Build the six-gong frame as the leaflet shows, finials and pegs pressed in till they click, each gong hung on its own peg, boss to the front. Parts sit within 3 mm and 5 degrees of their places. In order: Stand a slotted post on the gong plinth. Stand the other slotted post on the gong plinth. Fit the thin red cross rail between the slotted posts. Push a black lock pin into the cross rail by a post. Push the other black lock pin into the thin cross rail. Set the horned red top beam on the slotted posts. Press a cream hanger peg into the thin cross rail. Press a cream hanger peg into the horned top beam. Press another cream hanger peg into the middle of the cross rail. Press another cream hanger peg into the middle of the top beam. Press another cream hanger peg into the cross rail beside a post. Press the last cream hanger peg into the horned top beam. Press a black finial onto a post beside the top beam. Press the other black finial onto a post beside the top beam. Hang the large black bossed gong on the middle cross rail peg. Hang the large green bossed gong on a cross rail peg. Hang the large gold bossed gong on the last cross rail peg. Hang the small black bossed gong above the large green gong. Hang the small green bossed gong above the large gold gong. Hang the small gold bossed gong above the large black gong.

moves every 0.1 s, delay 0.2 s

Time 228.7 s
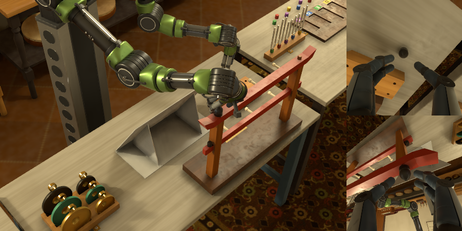C546 R540787538481591538406494467040t500472645i512528647m488529646e469766559 L564875690500600499541501591042t500530645i512471646m488471646e476810694

R530486504494503479500
R523493504496502485500
hold
R507500500499501496500
hold
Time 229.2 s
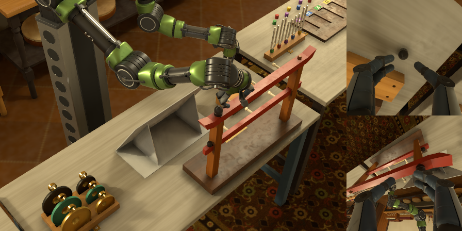C546 R549780538504595532406515469040t500472645i512528647m488529646e469768560 L564876690501600500541500591042t500530645i512471646m488471646e476810694

R502502500
hold
hold
hold
R503502500 L501503501
R503503500 L500503501
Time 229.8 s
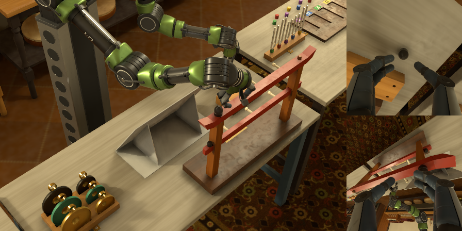C546 R551780538508595531406518470040t500472645i512528647m488529646e468769560 L564876690500600499541500591042t500530645i512471646m488471646e476810694

hold
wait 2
L501505500501500501500
L500509500
L500514500
L501518500
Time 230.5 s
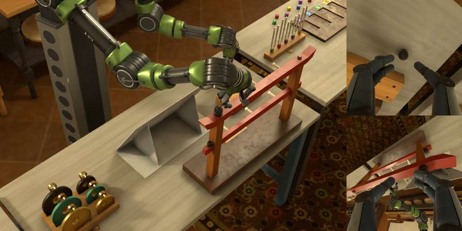C546 R551780538508595531406518470040t500472645i512528647m488529646e468769560 L564877690500600500541500591042t500530645i512471646m488471646e476810694

L501521500
L502522500
L501523500
L501522500t500496500i500504500m500504500
L501517500m500505500
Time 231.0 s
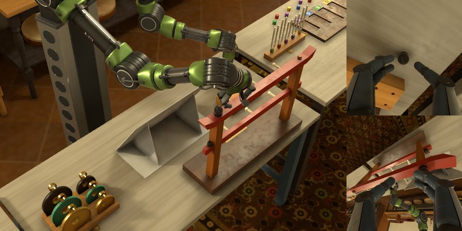C546 R551780538508595531406518470040t500472645i512528647m488529646e468769560 L564882690500600500541500591042t500530645i512471646m488471646e477810693

Lt500496500i500504500
Lt500496500i500504500m500505500
Lt500496500i500504500m500505500
Lt500496500i500504500m500505500
Lt500496500i500504500m500505500
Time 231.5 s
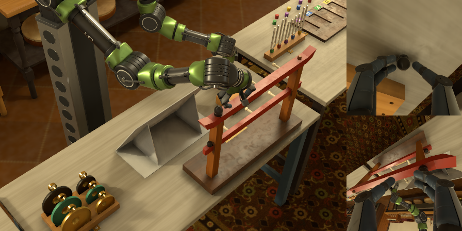C546 R551780538508595531406518470040t500472645i512528647m488529646e468769560 L564888690500600500541500591033t500525645i512475646m488476646e478809693

Lt500496500i500504500m500505500
Lt500501500i500504500m500499500
Li500504500m500499500
Li500504500
Lt500497499i500501500m500503499
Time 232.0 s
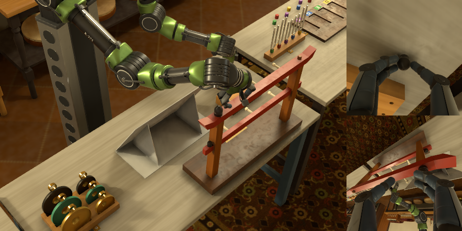C546 R551780538508595531406518470040t500472645i512528647m488529646e468769560 L563888690500600500541500591024t500522646i512480646m488480647e478809693

L502503500t500493499i500503499m500506499
Lt500494499i500502499m500505499
L502502500t500495499i500503499m500505499
L502497500t500494498i500504498m500506498
L502491500t500493498i500505498
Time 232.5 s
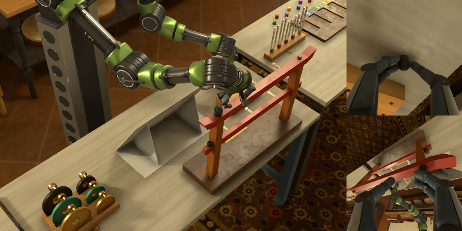C546 R551780538508595531406518470040t500472645i512528647m488529646e468769560 L563888690500600500541500591023t500521645i512482646m488481647e478809693

L502482500m500507498
L501476500t500492498
L502469499500501500500i500505499m500508498
L504464497500503501500
L509456491500505501500
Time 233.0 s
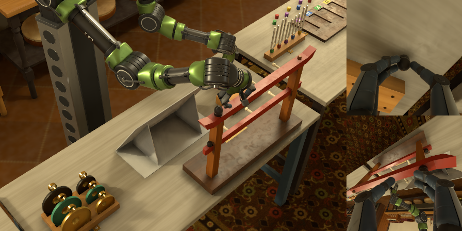C546 R551781538508595531406518470040t500472645i512528647m488529646e468769560 L564883690500600500541500591022t500521645i512483646m488481647e477810693

R503502500 L515449484499507501500t500492497i500506498
L522442475499509501500m500508497
L528437467499510501500t500491497m500509497
L531436461499511501500i500507498
L534437458499512501500t500490497
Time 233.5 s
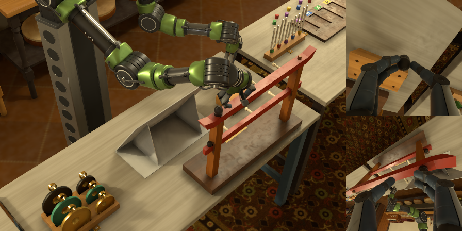C546 R551781538508595531406518470040t500472645i512528647m488529646e468769560 L567865686500600500547500588022t500521645i512483646m488481647e478809693

L535438456499513501500
L536439455499513501500m500510497
L537440454500513501500
L538440454500513501500
L538441453500513501500
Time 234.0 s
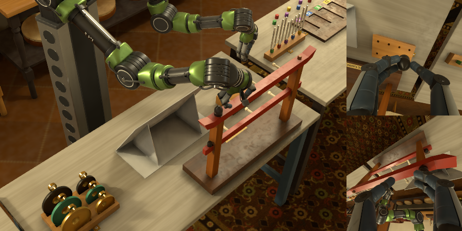C546 R551781538508595531406518470040t500472645i512528647m488529646e468769560 L579839670499600499561501579021t500520645i512483646m488481647e493805686

L539441452499513500500
L538442452499513500500
L539443452499513500500
L539443452500514500500
L540444451500514500500
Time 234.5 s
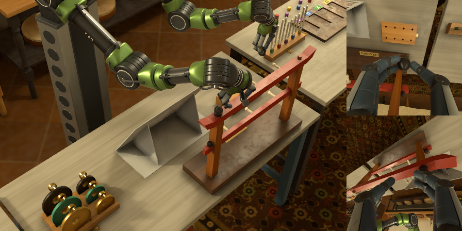C546 R551781538508595531406518470040t500472645i512528647m488529646e468769560 L592818654498600500573502569021t500520645i512483646m488481647e512794674

L541445450500515499500
L541447449500515499500
L540452449500515499500
L538461452500515499500
L532480460500514499500
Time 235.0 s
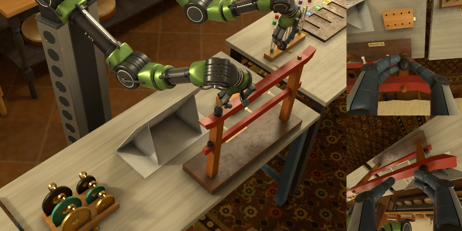C546 R551781538508595531406518470040t500472645i512528647m488529646e468769560 L609793632498600500586502552021t500520645i512483646m488481647e529774662

L525499470500513498500
L517513482
L510518491500505499500
L506515496
L503511499
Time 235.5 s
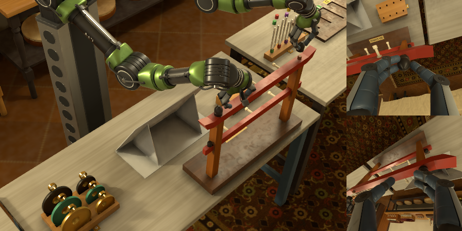C546 R551781538508595531406518470040t500472645i512528647m488529646e468769560 L620785618499600501594501535021t500520645i512483646m488481647e536757654

hold
hold
hold
hold
hold
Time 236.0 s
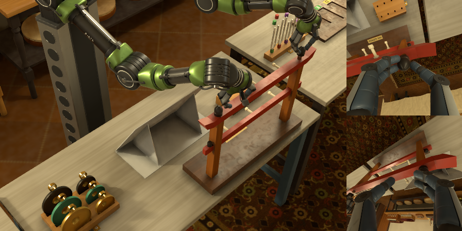C546 R551781538508595531406518470040t500472645i512528647m488529646e468769560 L621788617499600502594500534021t500520645i512483646m488481647e536757654

hold
L503502500
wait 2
L503504500500500499500t500487496i500508497m500512496
L503506501499500498500t500479491i500515494m500518493
L503509501t500475489i500518493m500522491
L502511501i500519492
L502513501t500476489m500523490
L502514500
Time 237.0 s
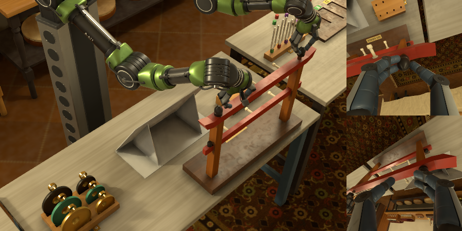C546 R551781538508595531406518470040t500472645i512528647m488529646e468769560 L621789617500600501594499534020t500520645i512484646m488481647e536759654

L503514500
L503515500
L503515500
L502515500
L502517500
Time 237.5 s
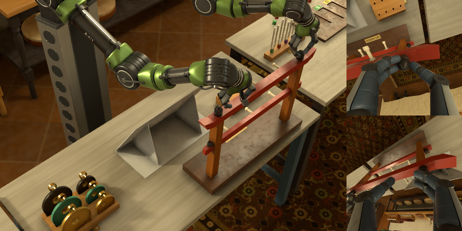C546 R551781538508595531406518470040t500472645i512528647m488529646e468769560 L621793617501600501594499534020t500519645i512484646m488482646e535760654

L502519500
L503519500
Lt500475489m500521492
L503513501
L503509501
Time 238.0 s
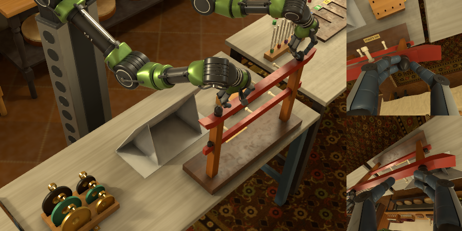C546 R550780538508595531406518470040t500472645i512528647m488529646e468769560 L621794617502600500594498534019t500519644i512484645m488482646e535761655

L502505501
L502502500
L502500500
L502499500
hold
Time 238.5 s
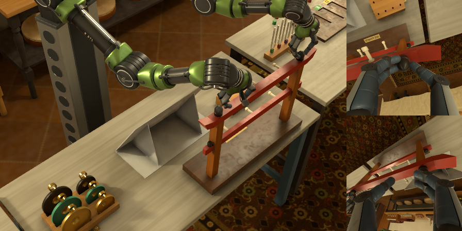C546 R551781538508595531406518470040t500472645i512528647m488529646e468769560 L622794617502600500594498534019t500519644i512484645m488481646e535760655

hold
hold
R497489497499500499500 L503502500
R492475492499501497500 L504503500t500482492i500514494m500517494
R485455486497501495500 Lt500494498i500505498m500506498
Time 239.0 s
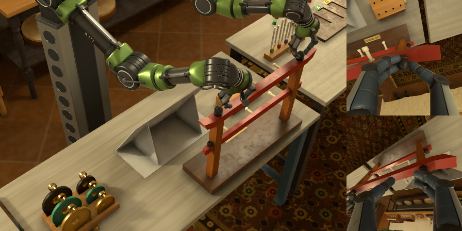C546 R551780538508595531406518470040t500472645i512528647m488529646e468769560 L621794617501600501594499534019t500519644i512484646m488481646e535761655

R480442481496502493500 L503504500t500501500i500499500m500499500
R477432479495502490500 Lt500502500i500498500m500498500
R475429477494503489500 Lt500503500i500497500m500497500
R475428478494503487500 Lt500504500i500496500m500496500
R475427477493504486500 Lt500508501i500490500m500493500
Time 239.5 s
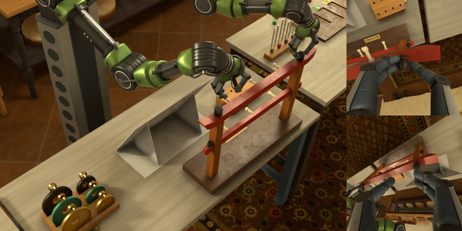C546 R544761532518595526408525471040t500472645i512528647m488529646e467766556 L622794617501600501594499534024t500521644i512481646m488478647e535760654

R474427478493504485500 Lt500506501
R474427478493504485500 Lm500496500
R473428478493504485500 Li500498500m500499500
R474427477492504485500 Lt500501500
R475427477492504485500
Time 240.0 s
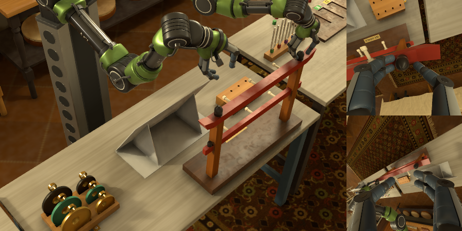C546 R534731522537591516413540473040t500472645i512528647m488529646e465759546 L622794617501600501594499534039t500528645i512472646m488472647e535760655

R475427478492504485500
R475428478493504486500
R475428478493504486500 L502501500
R475428478494503487500 L502494500
R475429478495503489500 L502486499t500502500i500499500m500499500
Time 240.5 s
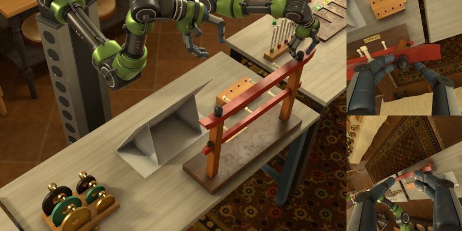C546 R524702513556583504421555472040t500472645i512528647m488529646e461747535 L622794617501600501594499534040t500529645i512472646m488472647e535760655

R479437480496502491500 L500475498497498499500
R483449484497502494500 L495468495494494498500
R490468490498501496500 L480471485487486496500
L464480474482479494500
L448491463477473493500
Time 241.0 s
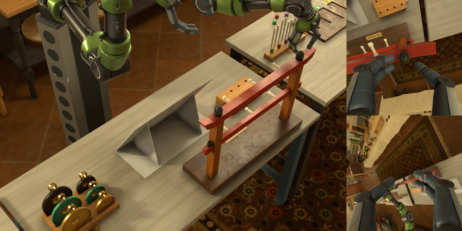C546 R514676505566575498428563471040t500472645i512528647m488529646e455729526 L621786616503600497593499537043t500531645i512471646m488471647e535759654

L439499458474470493500
L436503456472468493500
L436506459471468493500
R503501501 L439507463470468494500
L442507466469469494500
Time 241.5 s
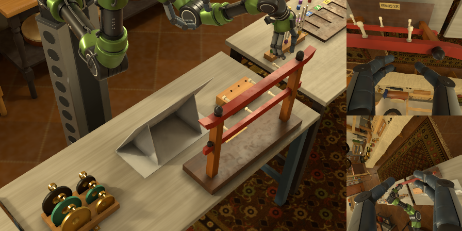C546 R513674504567574497429564471040t500472645i512528647m488529646e453726524 L603782602517594472576505564043t500531645i512471646m488471647e523774652

L446507470469469494500
L449507472468470494500
L452507476468471494500
L454506478468472495500
L457506480468473495500
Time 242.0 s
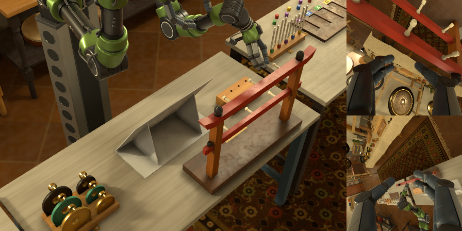C546 R514673504567574497429564471040t500472645i512528647m488529646e453726525 L578783587546572448542534584043t500531645i512471646m488471647e504790653

L459507481468474496500
L461508482468474497500
L462508483468475497500
L464508484468476498500
L464509484468477498500
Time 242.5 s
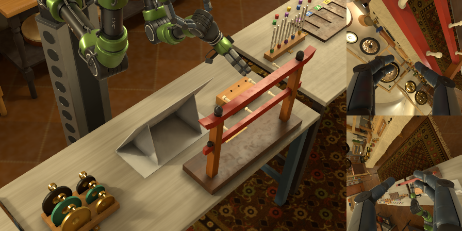C546 R514673504567574497429564471040t500472645i512528647m488529646e454726525 L561784579571544444516566573043t500531645i512471646m488471647e487799658

L466510484467478499500
L466511484467478500500
L466512483467479501500
L466513482467479502500
L466514481466480502500
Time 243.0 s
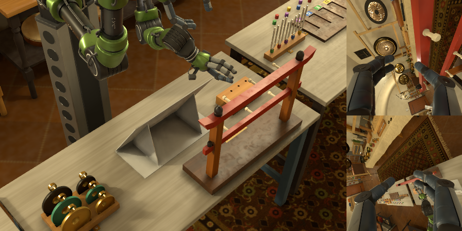C546 R514673504567574497429564471040t500472645i512528647m488529646e454726525 L547787572588519456500592540043t500531645i512471646m488471647e476803662

L466515479465480503500
L465516477465481504500
L465516476466481506500
L466514477470484506500
L471511480476487506500
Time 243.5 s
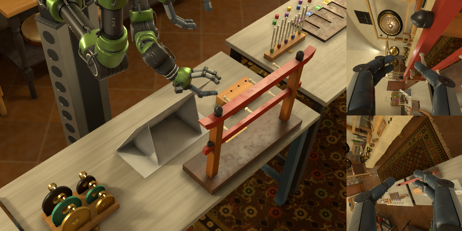C546 R514674504567574497429564471040t500472645i512528647m488529646e454726525 L534791564597506476493600494043t500531645i512471646m488471647e470803660

L480507487484492504500
hold
hold
hold
L502502500500500501500
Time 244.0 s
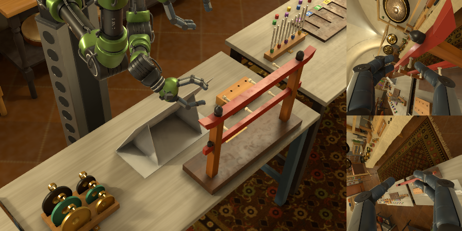C546 R513674504567574497429564471040t500472645i512528647m488529646e454726525 L524794558599506489490594467043t500531645i512471646m488471647e466801654

hold
hold
hold
hold
R503501500
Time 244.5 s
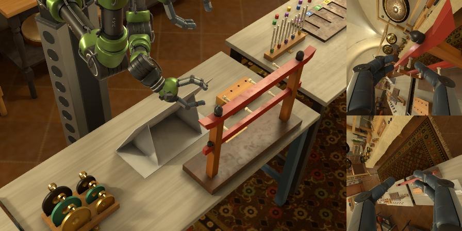C546 R514673504567574497429564471040t500472645i512528647m488529646e454726525 L524794558599507489490594466043t500531645i512471646m488471647e466800654

hold
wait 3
B495494495
B487484485
B477473475
B468464466
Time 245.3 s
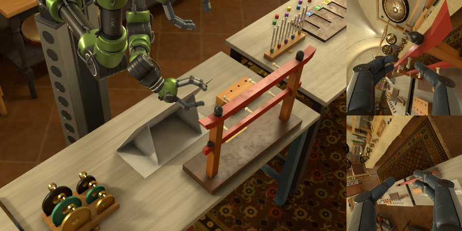C546 R513674503567574497428564471040t500472645i512528647m488529646e452726524 L523794557599507488489594467043t500531645i512471646m488471647e466800653

B461457459
B459454456
B460454457
B462458460
B468465466
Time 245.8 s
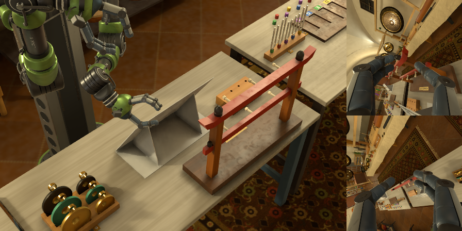C546 R460675479566574488425564483040t500472645i512528647m488529646e410726514 L478795533596507474485594470043t500531645i512471646m488471647e440801642

B476474474
B486484484
hold
hold
hold
